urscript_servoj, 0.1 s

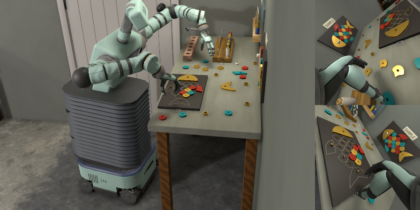R joints 104 107 -65 123 128 -66 21, 514 -271 83, 0 1 -100, 77 64 0, 43, tips 12 11 104, 18 67 105, 3 68 105. L joints -67 122 105 110 123 -67 24, 540 243 84, 0 0 -100, -76 65 0, 81, tips 13 10 103, 18 -89 104, 3 -90 105. Torso joints 68. Base. Camera 1097 -1693 897, -36 79 -50, 92 38 -6
servoj([1.8136, 1.8687, -1.1390, 2.1383, 2.2256, -1.1490, 0.3679]) # right
rq_move(118) # right
set_thumb([0.012, 0.011, 0.104]) # right
set_index([0.018, 0.067, 0.105]) # right
set_middle([0.003, 0.068, 0.105]) # right
servoj([-1.1610, 2.1265, 1.8354, 1.9264, 2.1440, -1.1740, 0.4108]) # left
rq_move(0) # left
set_thumb([0.013, 0.010, 0.103]) # left
set_index([0.018, -0.089, 0.104]) # left
set_middle([0.003, -0.090, 0.105]) # left
set_torso([0.068])
set_base([0.000, 0.000, 0.0000])

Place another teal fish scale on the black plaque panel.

servoj([1.8113, 1.8132, -1.1385, 2.0905, 2.1810, -1.1627, 0.4209]) # right
rq_move(129) # right
set_thumb([0.012, 0.012, 0.104]) # right
set_index([0.018, 0.066, 0.105]) # right
set_middle([0.004, 0.068, 0.105]) # right
servoj([-1.1613, 2.1272, 1.8352, 1.9254, 2.1441, -1.1739, 0.4103]) # left
set_base([0.000, 0.000, -0.0002])
